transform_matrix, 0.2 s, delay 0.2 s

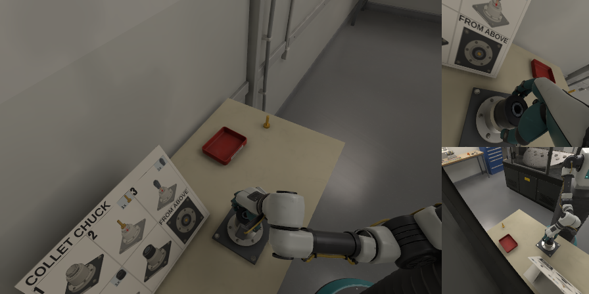R 546 -269 98, 1 2 -100, 52 -85 -1, 66, tips 15 6 124, 24 88 126, 6 88 126, -10 40 66, -21 39 59. Base. Camera 606 73 815, 1 -65 -76, -100 3 -3
matrix: 0.854 0.520 0.006 0.546 0.519 -0.854 0.017 -0.269 0.014 -0.012 -1.000 0.098; gripper: 0.066; thumb: 0.015 0.006 0.124; index: 0.024 0.088 0.126; middle: 0.006 0.088 0.126; ring: -0.010 0.040 0.066; little: -0.021 0.039 0.059
base: 0.000 0.000 0.000

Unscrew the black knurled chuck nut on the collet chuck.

matrix: 1.000 0.028 0.000 0.547 0.028 -1.000 0.004 -0.268 0.000 -0.004 -1.000 0.098; gripper: 0.041; thumb: 0.015 0.014 0.124; index: 0.024 0.082 0.126; middle: 0.006 0.079 0.126
